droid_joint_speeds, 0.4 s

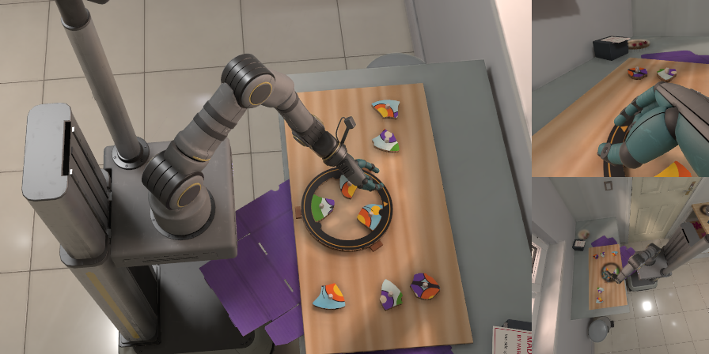R joints -39 50 -11 113 83 -47 44, 529 85 840, 76 10 -64, 13 -99 0, 16, tips 13 19 104, 13 59 105, 5 37 62. Torso joints 568. Base. Camera 247 -712 2503, 0 44 -90, 100 -7 -3

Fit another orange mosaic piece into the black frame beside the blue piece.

[0.03, -0.01, -0.06, 0.10, -1.01, 0.15, 0.40, 0.79, 0.000, 0.000, 0.000, 0.000, 0.000, 0.000, 0.000, 0.000, 0.000, 0.000, 0.000, 0.000, 0.000]
